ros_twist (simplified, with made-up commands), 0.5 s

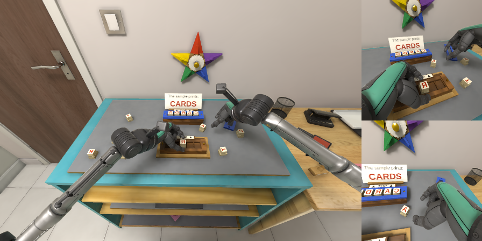R 560 -129 86, 19 44 -88, 90 -43 -2, 27, tips 15 18 125, 15 76 126, 6 44 75, -10 40 66, -22 39 60. L 468 8 58, 3 -64 -77, -100 2 -5, 26, tips 15 -18 125, 15 -76 126, 7 -43 69, -10 -41 61, -22 -40 55. Base. Head 1 36. Camera 145 2 474, 73 2 -69, 2 -100 0

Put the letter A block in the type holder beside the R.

right_twist: {linear: {x: 0.026, y: 0.072, z: -0.044}, angular: {x: -0.01, y: 0.00, z: -0.22}}
right_gripper: {position: 0.027}
right_thumb: {thumb_x: 0.000, thumb_y: 0.000, thumb_z: 0.000}
right_index: {index_x: 0.000, index_y: 0.000, index_z: 0.000}
right_middle: {middle_x: 0.000, middle_y: 0.000, middle_z: 0.000}
right_ring: {ring_x: 0.000, ring_y: 0.000, ring_z: 0.000}
right_little: {little_x: 0.000, little_y: 0.000, little_z: 0.000}
left_twist: {linear: {x: 0.056, y: 0.089, z: 0.042}, angular: {x: 0.08, y: 0.02, z: 0.24}}
left_gripper: {position: 0.028}
left_thumb: {thumb_x: 0.000, thumb_y: 0.000, thumb_z: 0.000}
left_index: {index_x: 0.000, index_y: 0.000, index_z: 0.000}
left_middle: {middle_x: 0.000, middle_y: -0.002, middle_z: 0.004}
left_ring: {ring_x: 0.000, ring_y: 0.001, ring_z: 0.009}
left_little: {little_x: 0.000, little_y: -0.002, little_z: 0.006}
cmd_vel: {linear: {x: 0.000, y: 0.000}, angular: {z: 0.000}}
head: {pan: 0.00, tilt: 0.00}
